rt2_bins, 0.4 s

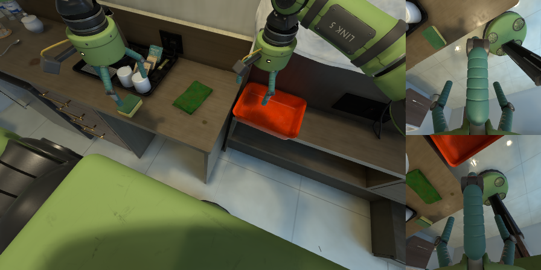R 493 23 233, 0 0 -100, 0 -100 0, 102. L 317 333 277, 0 0 -100, 0 -100 0, 102. Camera 110 26 587, 45 19 -87, 40 -92 0

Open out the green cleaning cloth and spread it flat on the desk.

0 128 128 128 128 128 128 0 133 134 126 125 125 128 0
